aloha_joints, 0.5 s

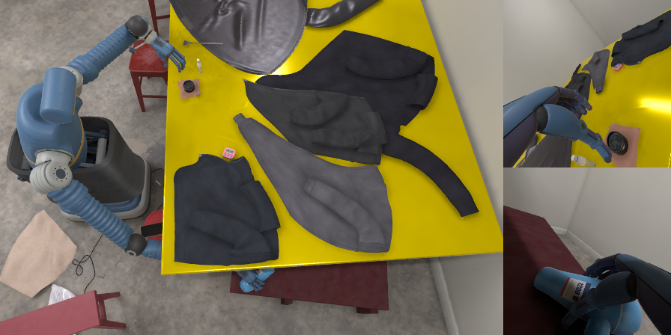R joints 52 27 -4 63 -11 -49 71, 967 -662 337, 43 -5 -90, 44 -86 26, 73, tips 15 -4 143, 23 82 143, 5 85 143, -11 87 138. L joints 84 58 -21 132 80 -90 30, 612 273 932, 21 -13 -97, -84 49 -24, 78, tips 15 5 142, 23 -87 142, 6 -88 142, -11 -88 138. Torso joints 80. Camera 923 -855 2292, 2 39 -92, 100 -7 0
[1.471, 1.017, -0.369, 2.302, 1.392, -1.564, 0.532, 0.67, 0.015, 0.005, 0.142, 0.023, -0.087, 0.142, 0.006, -0.088, 0.142, -0.011, -0.088, 0.138, 0.899, 0.477, -0.065, 1.107, -0.195, -0.862, 1.243, 0.63, 0.015, -0.004, 0.143, 0.023, 0.082, 0.143, 0.005, 0.085, 0.143, -0.011, 0.087, 0.138, 0.080]

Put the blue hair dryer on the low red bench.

[1.473, 1.016, -0.369, 2.303, 1.394, -1.565, 0.533, 0.67, 0.015, 0.006, 0.141, 0.023, -0.087, 0.142, 0.006, -0.088, 0.142, -0.011, -0.088, 0.138, 0.901, 0.474, -0.066, 1.100, -0.199, -0.860, 1.246, 0.63, 0.015, -0.002, 0.144, 0.023, 0.084, 0.143, 0.005, 0.087, 0.143, -0.011, 0.089, 0.138, 0.079]
